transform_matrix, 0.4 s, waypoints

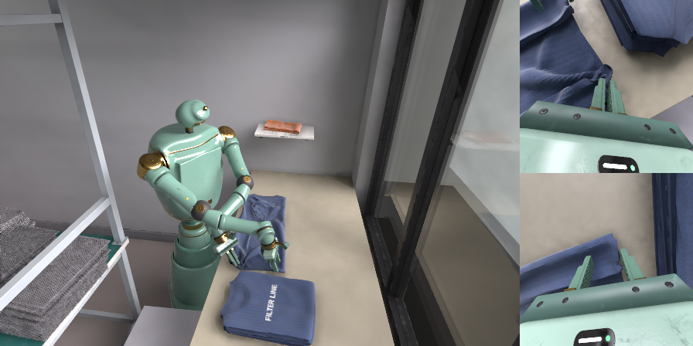R 628 -29 832, 22 19 -96, 45 -89 -8, 49. L 467 -132 824, 60 4 -80, -14 -98 -16, 6. Base. Camera 1222 -916 1877, -55 69 -47, 78 62 1
right matrix: 0.867 0.448 0.217 0.628 0.413 -0.891 0.190 -0.029 0.278 -0.075 -0.958 0.832; gripper: 0.049
left matrix: 0.790 -0.140 0.597 0.467 -0.206 -0.978 0.043 -0.132 0.578 -0.157 -0.801 0.824; gripper: 0.006
base: 0.000 0.000 0.000

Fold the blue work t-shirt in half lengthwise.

right matrix: 0.866 0.450 0.216 0.628 0.415 -0.890 0.190 -0.029 0.278 -0.075 -0.958 0.822
left matrix: 0.790 -0.141 0.597 0.467 -0.206 -0.978 0.043 -0.132 0.578 -0.157 -0.801 0.824; gripper: 0.007
base: 0.000 0.000 0.001
